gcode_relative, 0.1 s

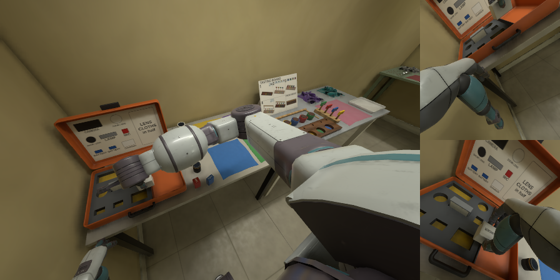R 579 45 927, 0 0 -100, 99 -10 0, 41, tips 22 27 153, 30 88 155, 6 89 154. L 368 258 804, 0 1 -100, -99 12 0, 119, tips 21 14 152, 30 -130 154, 6 -130 154. Base. Head -32 45. Camera 131 -43 1524, 60 -38 -71, -53 -85 0

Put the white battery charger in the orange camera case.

T1 G91 G1 X-1.5 Y12.3 Z-7.7 A0.0 B0.0 C-0.8 S26.3
